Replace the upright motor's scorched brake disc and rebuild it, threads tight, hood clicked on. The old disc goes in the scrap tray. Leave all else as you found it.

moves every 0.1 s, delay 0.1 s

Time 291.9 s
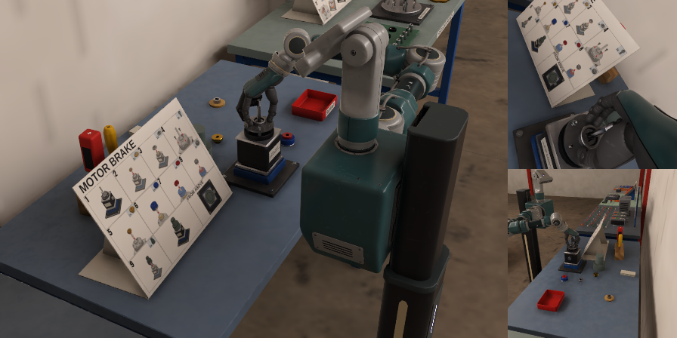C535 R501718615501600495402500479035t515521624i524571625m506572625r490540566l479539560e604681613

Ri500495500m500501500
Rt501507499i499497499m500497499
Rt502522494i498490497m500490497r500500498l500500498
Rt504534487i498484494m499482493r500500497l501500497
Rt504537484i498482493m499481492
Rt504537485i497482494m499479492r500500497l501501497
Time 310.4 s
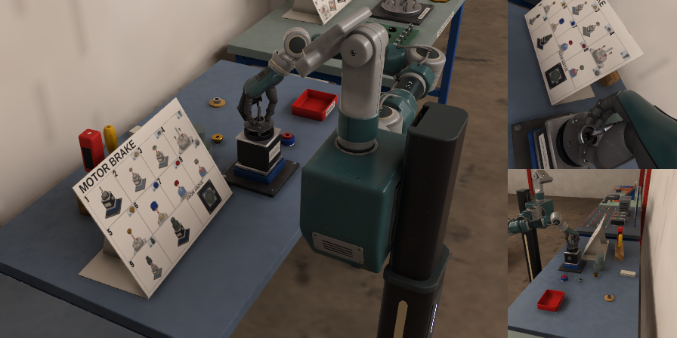C535 R501717616500600500404500472027t515526624i524566625m505569625r490541557l479540552e604681613

Rt503532488i497483494m500483494l500501499
Rt504533487i496483494m500483493r500501499
Rt504537484i496481493m500480492r500502499
Rt505541481i496478492m500478491
Rt505542480m500478490
hold
R501496498
R501494498
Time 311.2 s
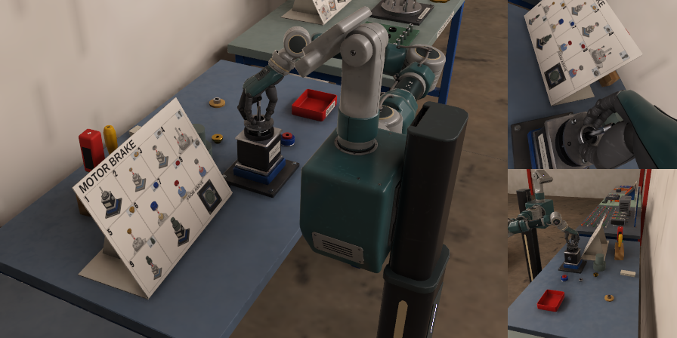C535 R501716616500600500404500472026t515526624i525566625m506569625r490543556l478542551e604680613

R500494498
Rt505543480i495476491m499476490
hold
Rt505537482i496481492m499479491
Rt504534484i497482493m499480491
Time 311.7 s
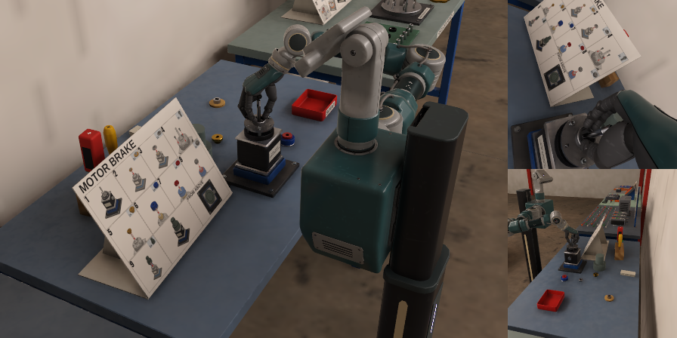C535 R501715616500600500404500472018t515531623i523562625m507567626r490543556l478542551e603680613

Rt504528488i498485494m499483492
Rt503525491i499487496m499485494
Rt502517495i499494498m499492496r500500501l500500501
Rt500492503i500515503m499511501r500497503l501499503
R501498499t500468502i503534501m500529500r500497506l501498507
Rt500459501i500537500m500534500r500499505l500498505
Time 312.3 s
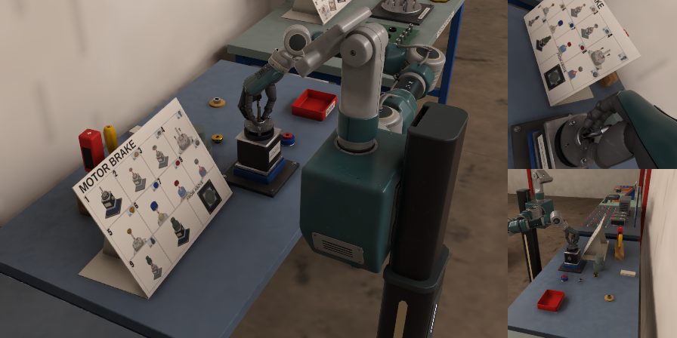C535 R501715616500600500404500472017t515533624i523563626m506567625r490542557l478541552e604680613

Rr500500504l500499503
Ri498509498r500500502l500500502
Rr500500502
Rr500500502l501500502
R500499499r500500502
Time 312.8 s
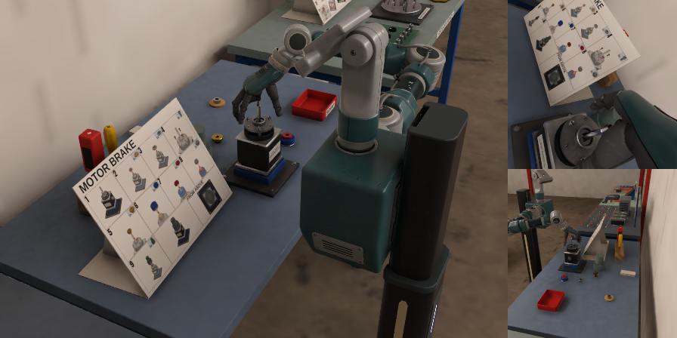C535 R501715616500600500404500472093t515493625i523600625m506601625r490540564l478539559e603680613

R500497500r500500502
R500495501
R500495501
R499496500
hold
hold
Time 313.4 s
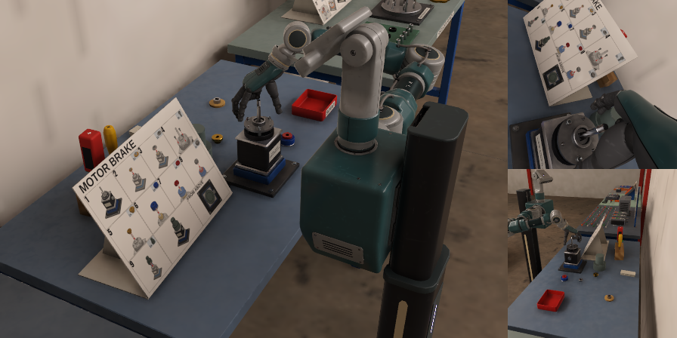C535 R501713617500600500404500472093t515493624i523600625m506601625r490540566l479539559e603680614

R501499499
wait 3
R500499498
hold
hold
R500499499
hold
hold
R501498498
hold
hold
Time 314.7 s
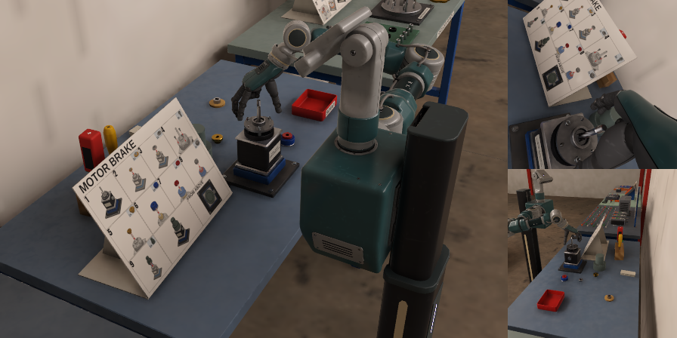C535 R501712617500600500404500472093t515493624i523600625m506601625r490540566l479539559e603680614

hold
R500500499t500503500i500498500m500497500
R500502499t500506502i500496501m500496501
R500504499t500499500i500499500m500499500
R500505498t500504501i500497501m500497500
R500505498t500516502i500492501m500492500r500500498l500500498
R500505499t501529501i499486501m500486499r500500497l500500497
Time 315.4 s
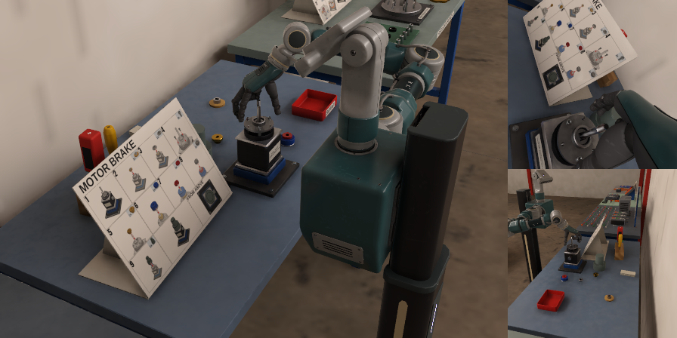C535 R501714617500600500404500472088t515495625i523598626m506598625r490540566l479539559e603680614

R500505499t500495498i500503499m500503500r500500501l500500501
R499505499l500500502
R499505498t499478497
R500505498t500491499
R501505498t500498500
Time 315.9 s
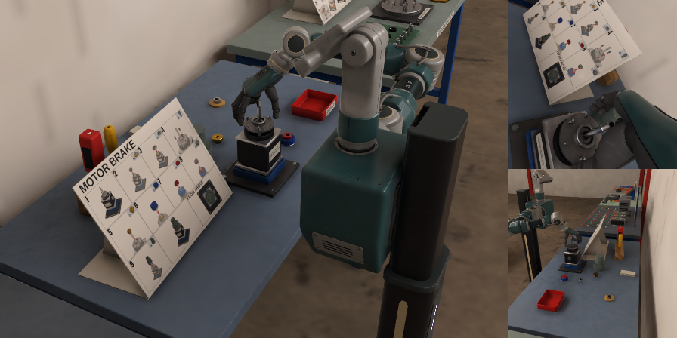C535 R500717617500600500404500472085t515497625i523597626m506597625r490540566l479539560e603681614

R501505499
R500505499t500502500
R500505499
R500504498
hold
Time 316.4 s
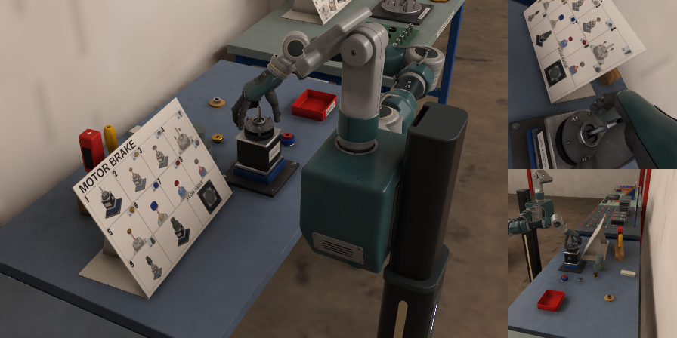C535 R501720617500600500404500472087t515495624i523598625m506598625r490540566l479539560e603681613

hold
Rt500501500i500499500m500499500
Rt500507500i500493500m500494500
Rt500509500
Rt500509501i500496501r500500499l500500499
Rt500518501i500493501m500492500r500500497l500500497
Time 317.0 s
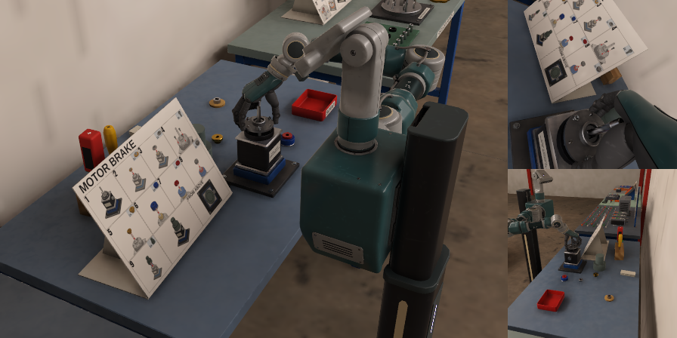C535 R501721617500600500404500472076t515501624i523592625m506593625r490540566l479539560e604681613

Rt501528499i499487501m500488499l501500497
Rt501528498i499486500m500488498r500500497
Rt501529498i499485500m500487499r500500497l501501498
Rm500487499l501500498
Rr500500497l500500498
Rr500500497l500500498
hold
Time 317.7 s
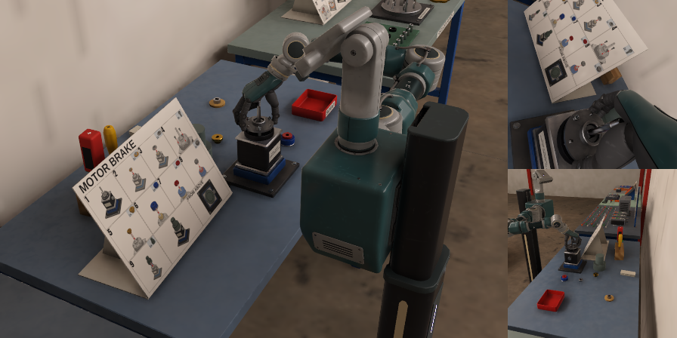C535 R501721617500600500404500472073t516503625i524591626m506591625r490540561l479540555e604681613

R500499499r500501497l500501498
R500498499
R500497499
R500496499r499501499l500501499
R500495498500500500500
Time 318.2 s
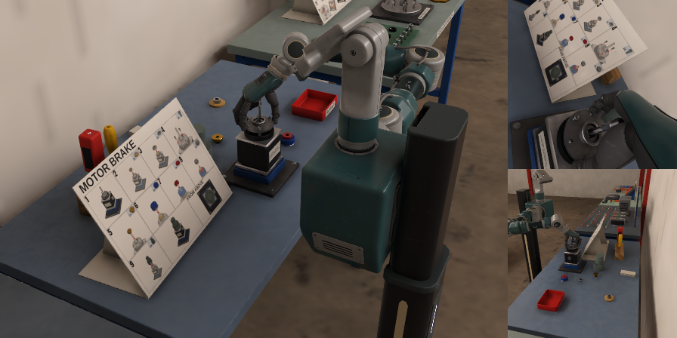C535 R501720617500600500404500472073t516503625i524591626m506591625r490541557l479541552e604681613

hold
R500497499r500501499
hold
hold
hold
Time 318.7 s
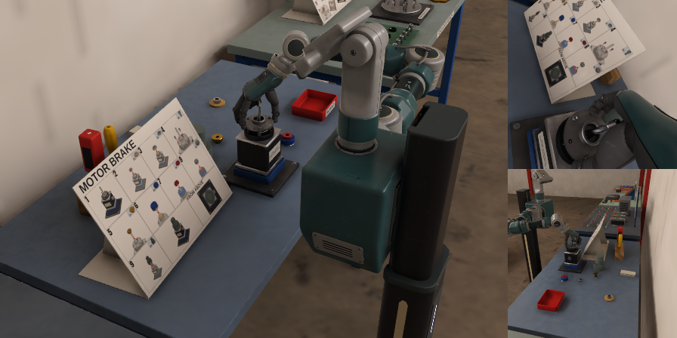C535 R501719617500600500404500472073t516503625i524591626m506591625r490542556l478542551e603681614

R501496498
R501493498
hold
hold
Rt500524496i498483499m500485498l500500499
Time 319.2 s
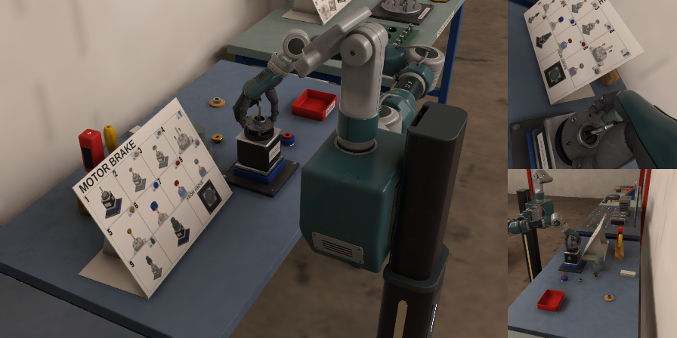C535 R501718616500600500404500472064t516510625i524589626m506589625r490542556l478542551e603681614

hold
Rr500501500
Rt500523497i499485499m500486498
R501499499501500499500t499518498i499490499m500491499
R499502499502500494500t499513499i499492500m500493499
R498505498503500490500t499510499i499494500m500494499
R498504498502500491500t499506500i499495500m500496500
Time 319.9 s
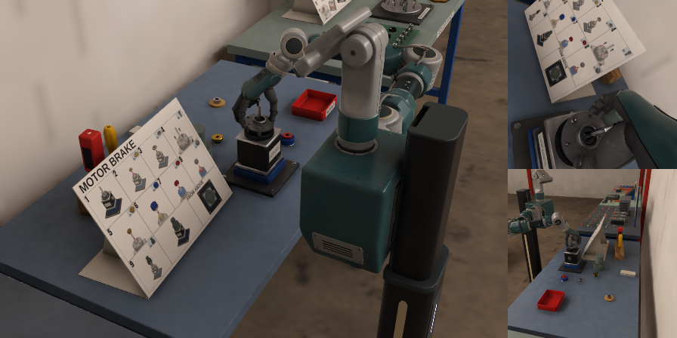C535 R500718616505600502404505472065t516509625i524589626m506589625r490543556l478542550e602681614

R500502499501500496500t498503500i499497500m501497500
Rt498502500m501498500l501500501
R501500499i500496500m500497500
Rt498505500i500494500m500495500
Rt498507499i500493500
Rt498505500i499495500m500496500
Rt499502500i500499500m500499500
Rt500499500i500501500m500501500
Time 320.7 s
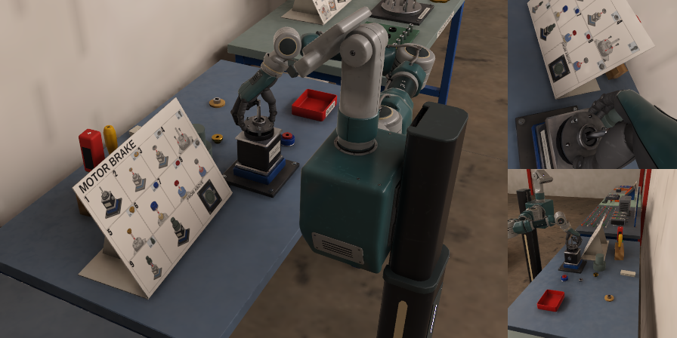C535 R500719616510599503404511473065t516508625i524588625m506589626r490543556l478542551e598681616

Rt500498500i500502500m500502500
Rt500497500i500502500m500502500
Rt499497500i500502500m500502500
Rt499492500i500505500m500505500r500499501l500499501
Rt499489500i500506500m500506500r500500503l500499504
Rt499489499r500499504l500499503
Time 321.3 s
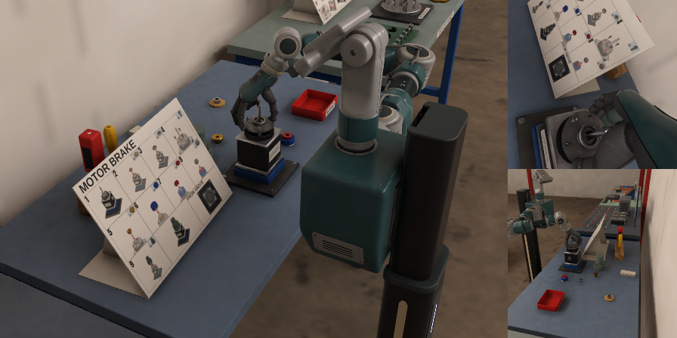C535 R500719616510599503404511472074t516504625i524593625m506593626r490543557l478541551e598681616

Rt499495500r500499503l501499506
Rt499500500r500497504
Rt500502500r500498504l500499504
Rr500499505
Rr500500502l500500501
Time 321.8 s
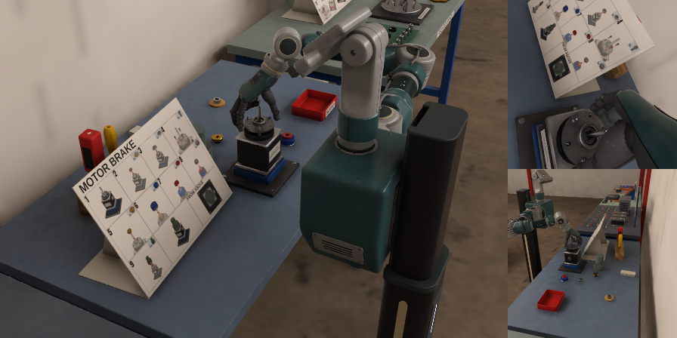C535 R500719616510599503404511472086t515496625i524597625m506597626r490540563l479539558e598681616

Rr500500502
R502499499499500503500
R503500500498500507500
R504501500498500508500
R503501499498500507500
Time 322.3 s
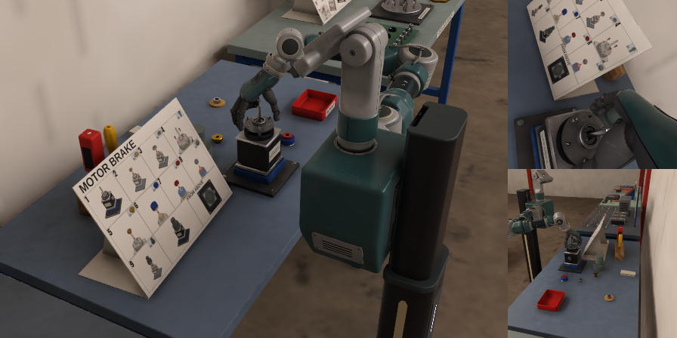C535 R500719617506600501404506472086t515496624i524597625m506597626r490540566l479539559e601681615

R501501499499500505500
hold
hold
hold
R500500498
R500502498
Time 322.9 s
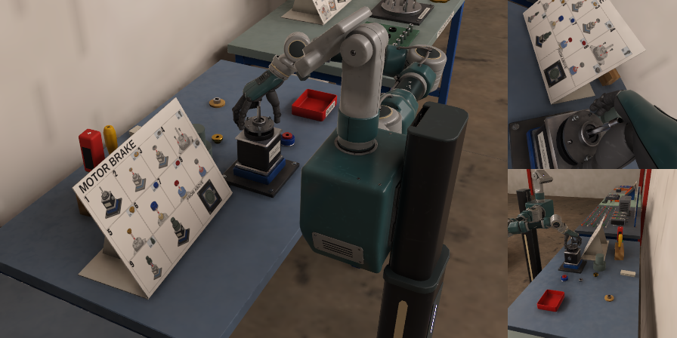C535 R501720617498600500404498472086t515496624i524597625m506597626r490540566l479539559e604680613

hold
R500501499
hold
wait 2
Rt500506500i500494500m500495500
Rt500511500i500489500m500489500
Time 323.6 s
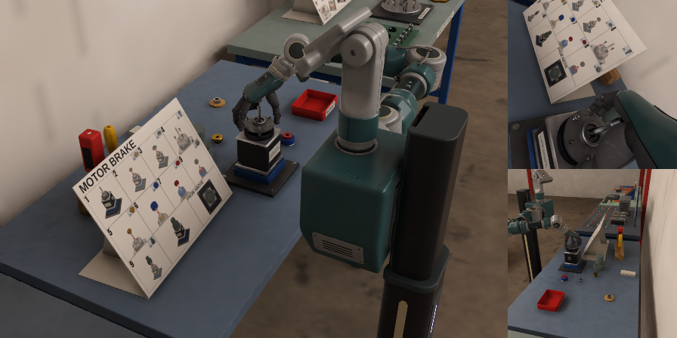C535 R501721617498600500404498472086t515496624i524597625m506597626r490540566l479539559e604681613

Rt500512500i500489500m500489500
Rt500507501i500498501m500499500r500500499
Rt501526500i499491501m500492499r500500497l500500498
Rt502544495i498482500m499484497l501500497
Rt503546492i498477499m499480496r500500497
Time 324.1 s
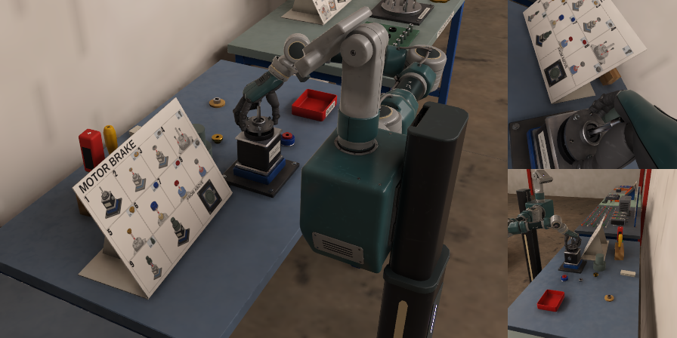C535 R501721617498600500404498472073t515503625i524591626m506591626r490540564l478539558e604681613

Rt503547491i498475498m500477496r500500497l501501497
Rr500500497
Rr500500497l500500498
Rt503547490r500500497l500500498
R500498498
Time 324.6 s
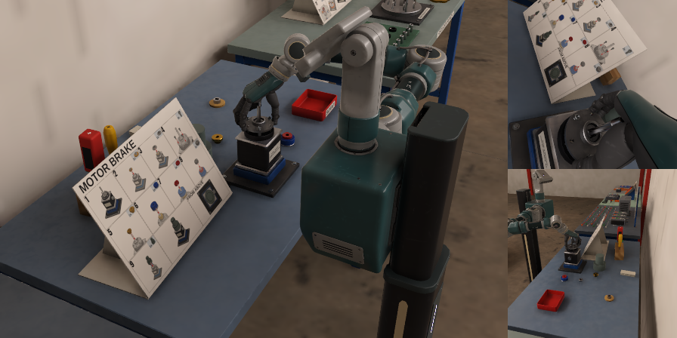C535 R501721617498600500404498472072t515504625i524590626m506591625r490540560l479540554e604681613

R501497498r500501498l500501498
R501496499
R501495499
R500496499r499501499l500501499
R500496498
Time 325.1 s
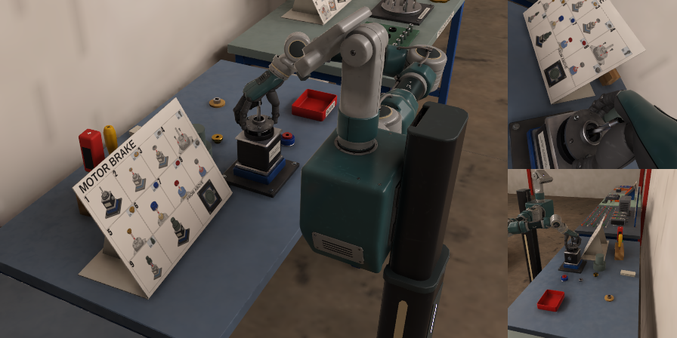C535 R501720617498600500404498472072t515504625i524591626m506591625r490541558l478541552e605680613

R500496498
R500495498r500501499l500500499
hold
hold
hold
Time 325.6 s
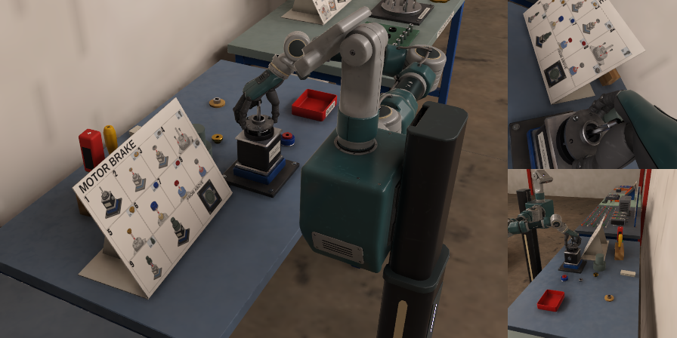C535 R501719617499600500404499472072t515504625i524591626m506591625r490542556l478542551e604680613

hold
hold
hold
R501495499
R501494499
hold
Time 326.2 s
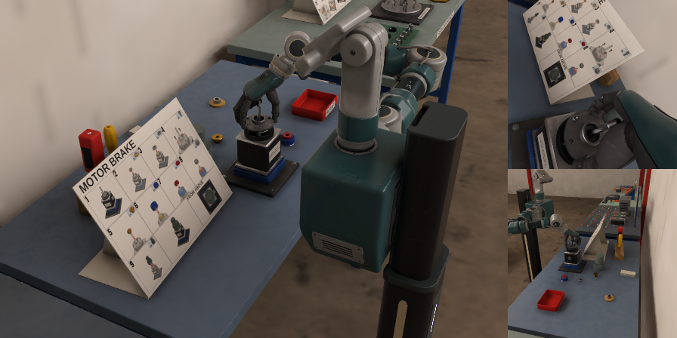C535 R501719617498600500404498472072t515504625i524591626m506591625r490542556l478542551e605680613

hold
R500495498
hold
hold
hold
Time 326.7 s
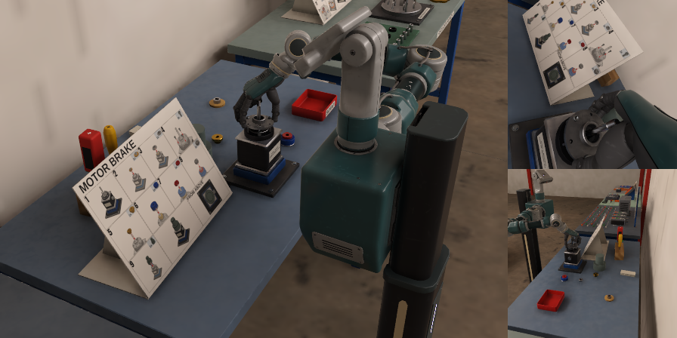C535 R501719617498600500404498472072t516504625i524591626m506591625r490542556l478542551e605680613

hold
R500501498504499497500t501540493i497479499m500481497r500501499
R500505497507500496500t501535495i498482499m500483498
R500505497505500497500t501532496i498483499m500485498
Rt501529497i498485500m500486499
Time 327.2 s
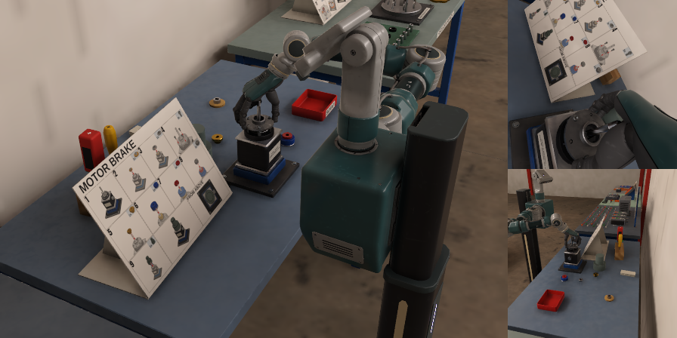C535 R501719616500600504404502472072t515504625i524591626m506591625r490543556l478542551e604680613

Rt500528498i498486500m500487499
Rt500526498m500488499
Rt500525498i499486500
Rm501488499
Rt500518499i499490500m501491499
Rt500506500i499497500m500497500
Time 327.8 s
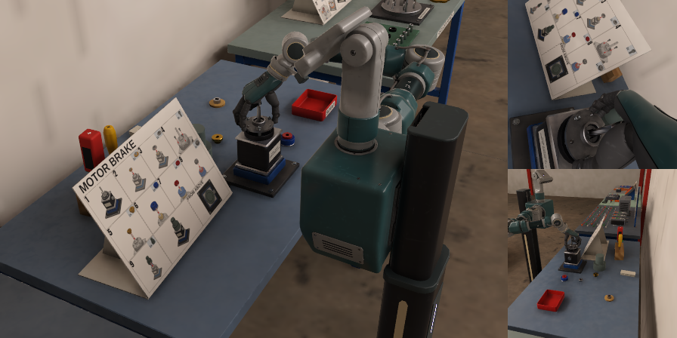C535 R501720616501600506404503472073t515503624i524591625m506591626r490543555l478542551e603681614

Rt500499500i500501500m499500500
R500498499i500501500m499501500
Rt500499500i500502500m500502500
Rt500499500i500502500m500503500
Rt500495500i500505500m500505500r500499501l500499501
Ri500504500r500499502
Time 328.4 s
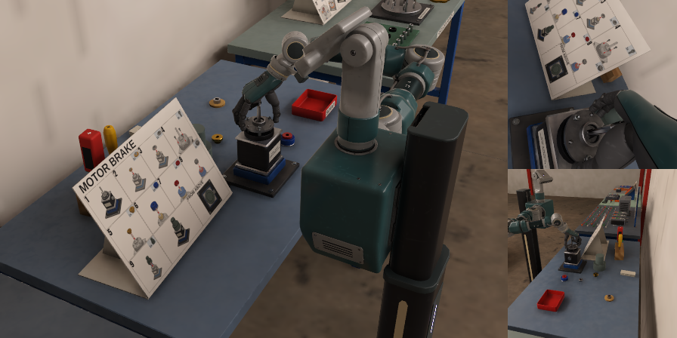C535 R501720616501600506404503472078t515500624i524593625m506594626r490543555l478542551e603681614

Rt500497500r500499505l500499504
Rr500499504
R501498498m501500500r500499507l501499506
R501489498
R501476498r500499505l501499504
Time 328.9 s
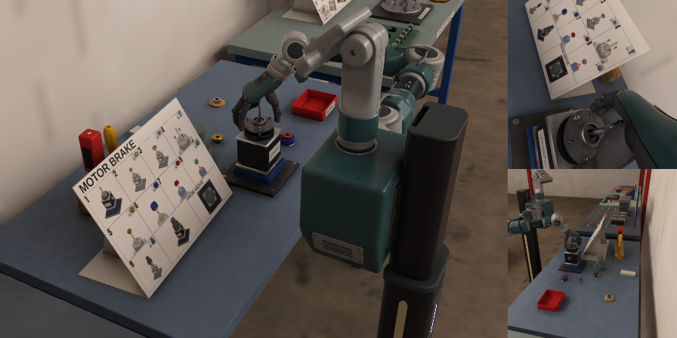C535 R501720616501600506404503472087t515496624i524597625m506598626r490541561l478540555e603681614

R500462498r500500502
R500452498
R496448497500501500500
R488450495500502500500
R472464490500505500500e464492512
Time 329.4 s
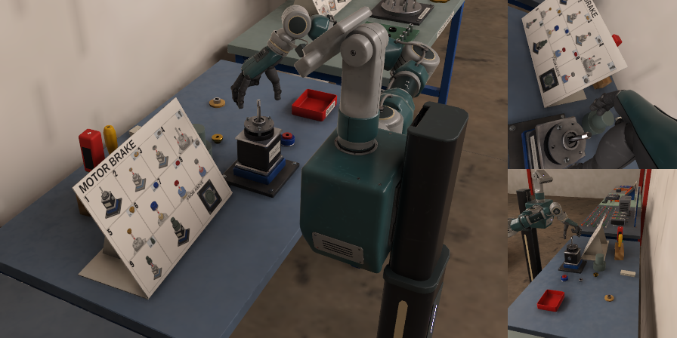C535 R500700616501600506404503472087t515496624i524597625m507598626r490540566l479539559e598680616

R456480485499508500500
R448488482499510500500
R447491482499510500500
R448491482500510501500
R448492482500510501500
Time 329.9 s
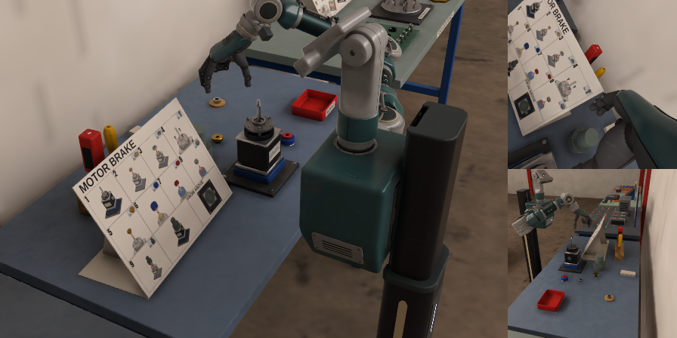C535 R478688610502600504401503486087t515496624i524597625m507598626r490540566l479539559e574675623

R448495482500510501500
R447497482500510501500
R447499482499510501500e452490491
R448500482499510501500e454489488
R448500482500510502500
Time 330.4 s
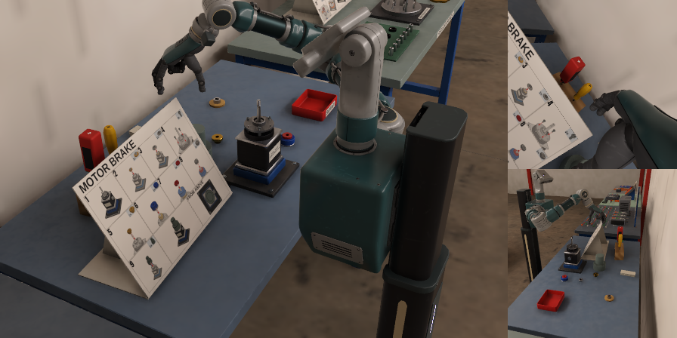C535 R450686601502600502400502504087t515496624i524597625m507598626r490540566l479539559e546670621

R448500482500510502500
R447501482500510501500
R447504483500510501500
R448509483500509501500
R451515484499509501500
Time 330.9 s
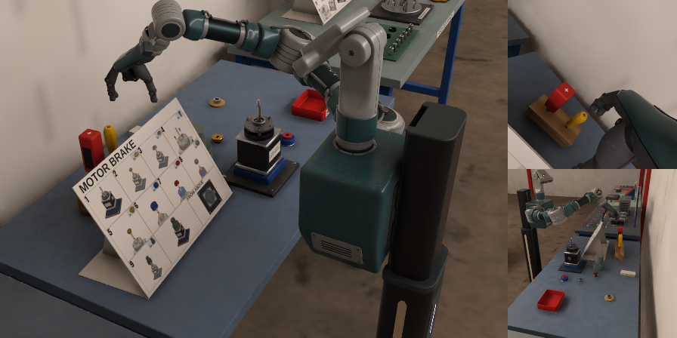C535 R422687592502600501403501523087t515496624i524597625m507598626r490540566l479539559e520665610

R454520485499509501500e461502469
R458523486500508501500
R468518489500506501500
R479513492500504501500
R490506497
